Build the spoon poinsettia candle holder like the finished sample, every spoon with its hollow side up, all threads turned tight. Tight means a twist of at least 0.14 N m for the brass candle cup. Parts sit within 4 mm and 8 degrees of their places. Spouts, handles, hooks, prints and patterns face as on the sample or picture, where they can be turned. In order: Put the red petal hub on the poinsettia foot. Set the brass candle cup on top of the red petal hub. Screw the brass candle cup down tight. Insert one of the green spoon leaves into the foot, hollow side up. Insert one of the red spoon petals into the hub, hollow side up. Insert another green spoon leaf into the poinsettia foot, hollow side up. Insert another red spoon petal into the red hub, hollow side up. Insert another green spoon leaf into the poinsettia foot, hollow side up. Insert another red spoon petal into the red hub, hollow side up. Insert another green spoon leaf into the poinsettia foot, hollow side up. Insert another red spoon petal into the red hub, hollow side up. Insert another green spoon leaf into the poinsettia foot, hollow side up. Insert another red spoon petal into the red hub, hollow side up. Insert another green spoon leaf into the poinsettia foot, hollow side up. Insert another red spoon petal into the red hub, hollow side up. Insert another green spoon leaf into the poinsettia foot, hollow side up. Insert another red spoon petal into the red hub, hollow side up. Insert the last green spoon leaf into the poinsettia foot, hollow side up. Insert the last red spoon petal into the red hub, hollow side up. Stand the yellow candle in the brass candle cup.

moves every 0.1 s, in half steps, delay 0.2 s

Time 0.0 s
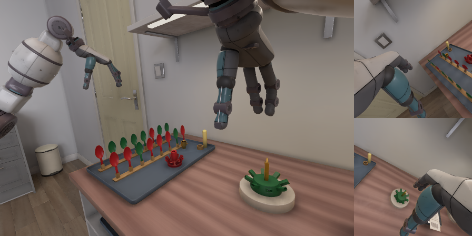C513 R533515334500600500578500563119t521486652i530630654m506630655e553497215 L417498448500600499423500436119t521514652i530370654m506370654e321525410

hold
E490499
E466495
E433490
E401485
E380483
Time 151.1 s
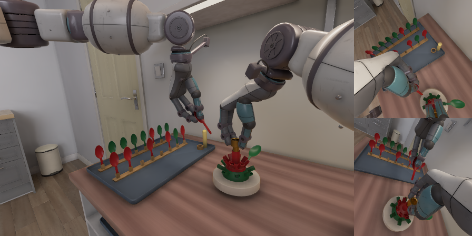C513 R540543366500600500456500590017t520540653i534577654m508576654e570522238 L514526387543586472562449440000t521450653i533438654m509436654e395454381

R497510499t502516495i498490497m500492496
R499504498t502515496i498491497m500493497
R499500498t501513496m500494497
Ri498492497
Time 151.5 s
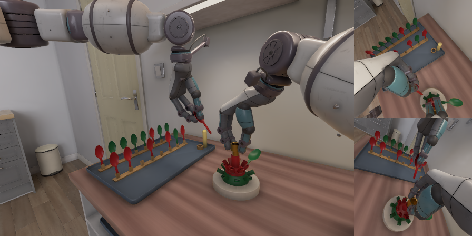C513 R540546366500600500456500590017t521539653i534577655m509576654e569524238 L514526387543586472562449440000t521450653i533438654m509436654e395454381

Rt501512497m500494498
Rt502514496
R499508498t501507498i499496499m500497499
Rt500501500i501500500m500500499
Rt500499500i500501500m500501500
R500506500
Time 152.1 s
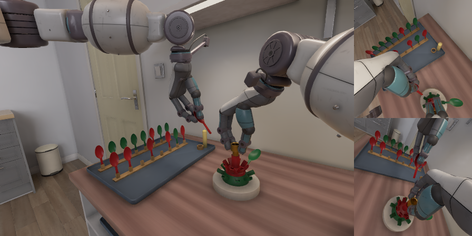C513 R540546366500600500456500590018t520538653i534577654m509577654e569524237 L514526387543586472562449440000t521450653i533438654m509436654e395454381

Rt500499500i500501500m500501500
Rt500499500i500501500
Rt500495500i500505500m500506500
Rt501491500i500509500m500510500
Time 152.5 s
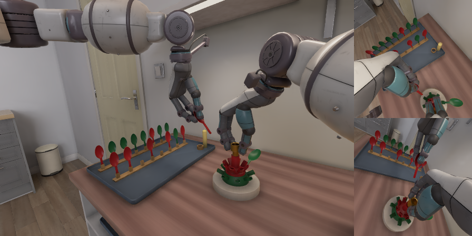C513 R540546366500600500456500590021t520536653i534579654m509578654e569524237 L514526387543586472562449440000t521450653i533438654m509436654e395454381

Rt501493500i500507500
Rm500504500 Li498510496
hold
hold
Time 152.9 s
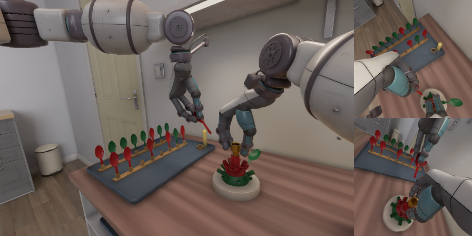C513 R540547366500600500456500590037t521529653i534586654m509587654e569524237 L514526387543586472562449440000t521450653i533438654m509436654e395454381

hold
hold
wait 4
R500500500500504500500
R500498500500512500500e506494492
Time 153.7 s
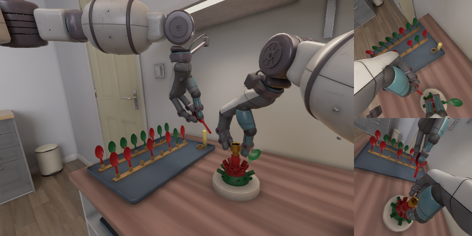C513 R540547366500600500456500590039t521528653i534587654m509588654e569524237 L514526387543586472562449440000t522450653i535439654m509435654e395454381

R500498500500520500500
R502498499500530500500
R500500500500538500500
R500498500500546500500
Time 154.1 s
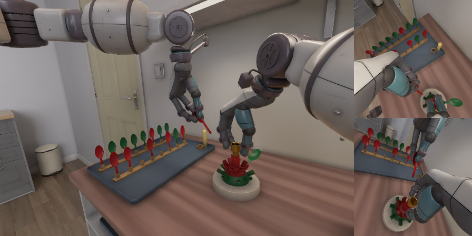C513 R540546366500600500467500594039t521528653i534587654m509588654e570523236 L514526387543586472562449440000t522450653i535439654m509435654e395454381

R500498500500550500500
R502498499500550500500
R500496500502546499500
R500498500499540498500
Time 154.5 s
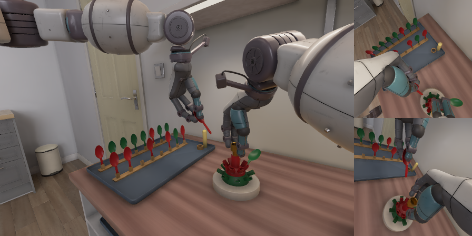C513 R540546366499600500505500600039t521528653i534587654m509588654e570525235 L514526387543586472562449440000t522450653i535439654m509435654e395454381

R500500500499532498500
R500498500499522498500
R498500501500512500500
hold
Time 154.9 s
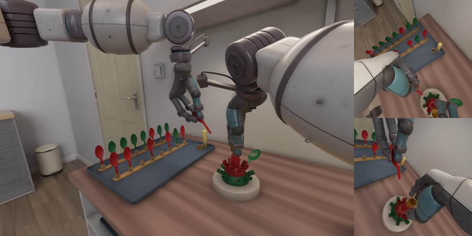C513 R540545366500600500529500596039t521528653i534587654m509588654e568527237 L514526387543586472562449440000t522450653i535439654m509435654e395454381

hold
R502500499499500498500
hold
hold
hold
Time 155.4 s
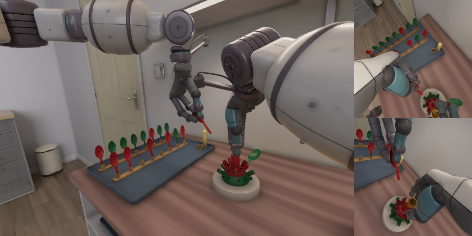C513 R540545366500600500531500595039t521528653i534587654m509588654e568527237 L514526387543586472562449440000t522450653i535439654m509435654e395454381

hold
hold
R499502498
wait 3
R496500501t500505500i500497500m500498500
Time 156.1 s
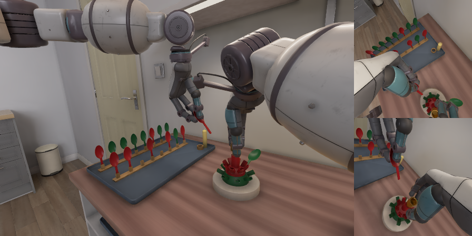C513 R540546366500600500531500595039t521528653i534587654m509588654e568527237 L514526387543586472562449440000t522450653i535439654m509435654e395454381

R494500500t500508500i500494500m500494500e503494501
Rt500511500i500491500m500491500
Rt500505500i500496500m500490500
R500502500t500504500i500495500m500496500
Rt500500499i499500500m500501500
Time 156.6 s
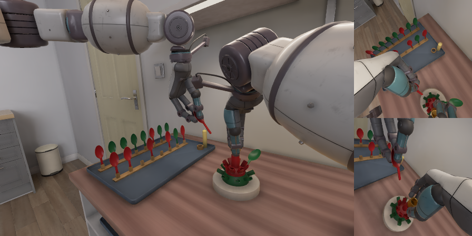C513 R539546366500600500531500595023t521537653i534580654m509580654e568526237 L514526387543586472562449440000t522450653i535439654m509435654e395454381

Rt502513496i499494498m500496498
Rt503525491i498489496m499489495
hold
Rt503524492
Rt503527491i498488497m500489496
Rt503526491
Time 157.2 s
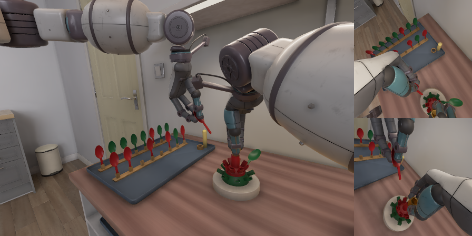C513 R539546365500600500531500595017t521540652i534578654m509577653e568526237 L514526387543586472562449440000t522450653i535439654m509435654e395454381

Rt502522493i498489497m500490497
Rt502521493m499491496
R500498500t502519494i499491497m499492497
R500488500t502517495
R500478500500498500500i499492497m500493497
R500476500500488500500t502519494i498491497m500492496 Lt505483493i496511495
R500478500500474500500t502521493i498490497m500491496
R499484498500462500500t502523492i498488496m500490495
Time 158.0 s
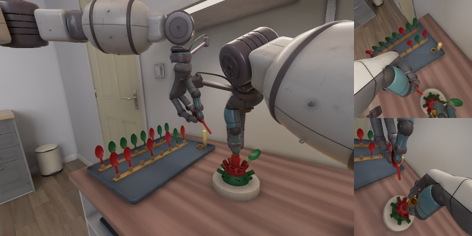C513 R539545366500600500530500595017t521540653i534578654m508578654e569525237 L514527387543586472562449440000t522450653i535439654m509435654e395454381

R499480498503454501500t502522492
R500480500503450501500t502523492i498487496m499488495
R502484499500450500500
R502488499500452500500
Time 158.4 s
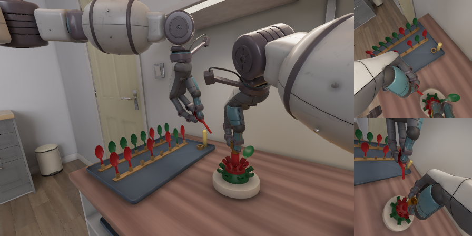C513 R539543366500600500501500600017t521541653i534578654m509578654e570524236 L514526387543586472562449440000t522450653i535439654m509435654e395454381

R500488500501452502500t502522493m500489496
R500488500501460502500t501521493i498488496m500490496e501490508
R499490498501472502500e501490508
R497490499500486500500t502519494i498489497m500490496e501494504
